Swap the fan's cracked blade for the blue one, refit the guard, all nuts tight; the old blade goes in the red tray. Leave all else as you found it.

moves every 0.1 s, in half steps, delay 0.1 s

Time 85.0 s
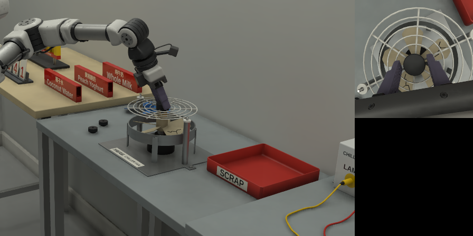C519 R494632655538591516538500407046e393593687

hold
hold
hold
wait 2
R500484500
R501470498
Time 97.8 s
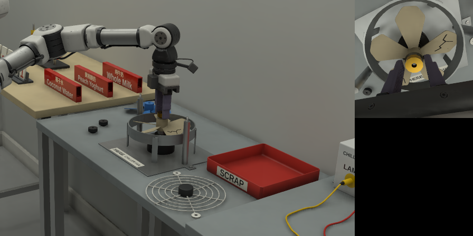C519 R493640655500600500527500404037e409596681

R500500500500604500500
R500500500500604500500
R500500500500604500500
R500500500500604500500e499492498
R500500500500602500500
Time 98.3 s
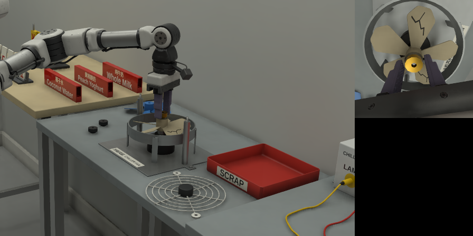C519 R493640655500600500435500424037e409598681

R500500500500602500500
R500500500500604500500
R500500500500604500500
R500500500500604500500e498486499
R500500500500604500500
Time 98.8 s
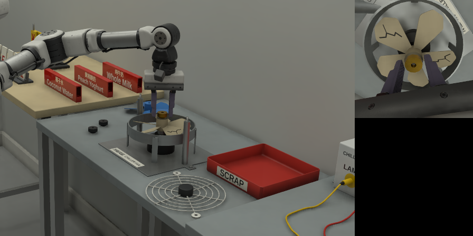C519 R493640655500600500401500510037e409598681

R500500500500602500500
R500502500500602500500
R500500500500604500500
R500500500500604500500e499490498
R500500500500602500500e497478497
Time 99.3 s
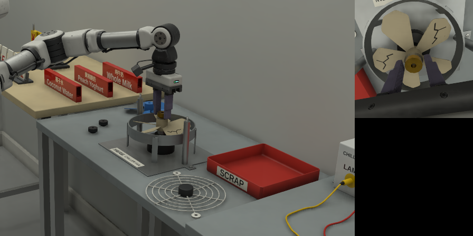C519 R493640655500600500452500588037e409599681

R500498500500602500500
R500500500500596500500
R500502500500562500500
R500500500
hold
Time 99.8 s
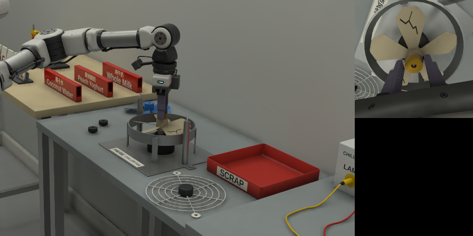C519 R493640655500600500516500599037e409599681

R500500500500500500481
hold
hold
hold
hold
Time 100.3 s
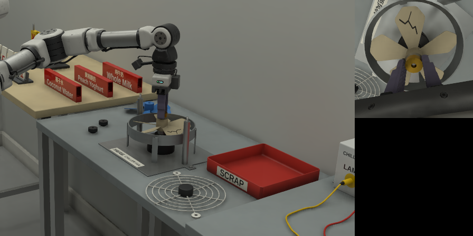C519 R493640655500600500516500599029e409599681

hold
R500500500500492500500
R500500500500456500500
R500500500500418500500
R500500500500400500500
R500500500500396500500
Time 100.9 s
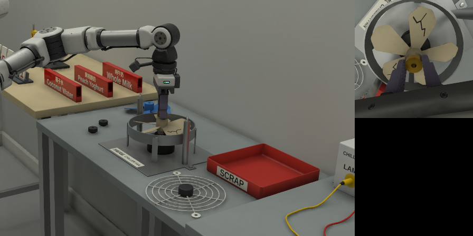C519 R493640655500600500466500594029e409597681

R500500500500396500500
R500500500500398500500
R501500502500398500500
R501500502500396500500
R501498502500396500500
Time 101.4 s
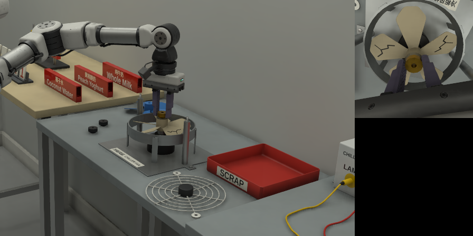C519 R493640655500600500403500525029e408592680

R501498502500396500500
R501498502500396500500
R501498502500396500500
R501498502500396500500
R501498502500396500500
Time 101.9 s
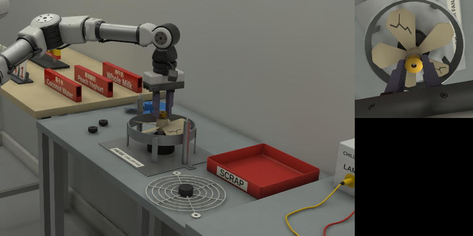C519 R493640655500600500425500434029e407587679

R501498502500396500500e500500500
R501498502500396500500
R501498502500396500500
R500498500500398500500e500502500
R500498500500398500500
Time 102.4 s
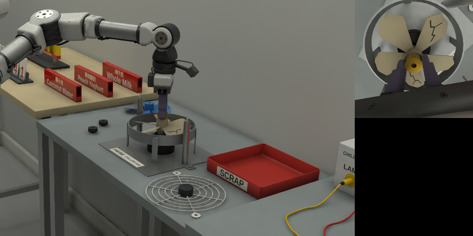C519 R493640655500600500512500401029e407586678

R500498500500396500500e498494499
R500498500500396500500e501508504
R500498500500396500500
R500498500500396500500e497490497
R500498500500396500500e499506502
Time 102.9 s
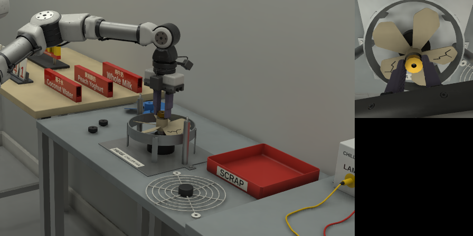C519 R493640655500600500589500454029e407585678

R500498500500396500500
R500498500500398500500e498494499
R500498500500398500500e501508502
R500498500500396500500
R500498500500396500500e497490497
